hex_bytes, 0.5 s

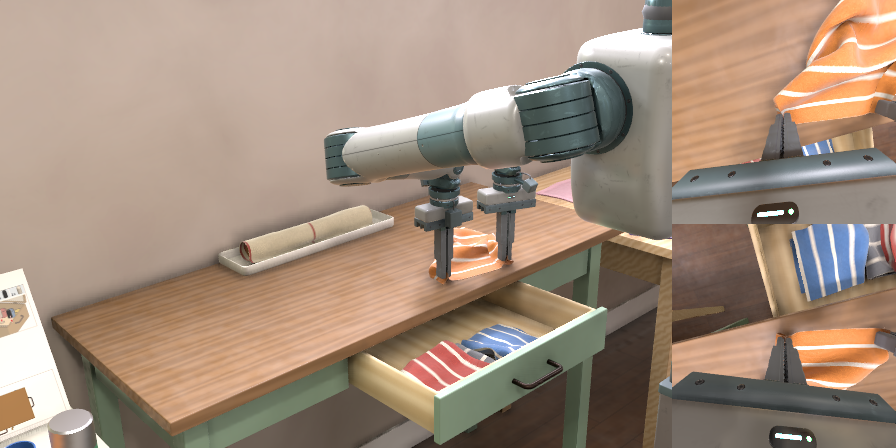R 371 738 1756, 0 100 0, -96 0 -29, 2. L 215 738 1669, 0 100 0, 87 0 49, 3. Base. Camera 1622, -1 34 94, 100 4 0

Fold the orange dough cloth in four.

7BE8E552A7FF7F6C6CFD68357345108108147ADFC8800800800
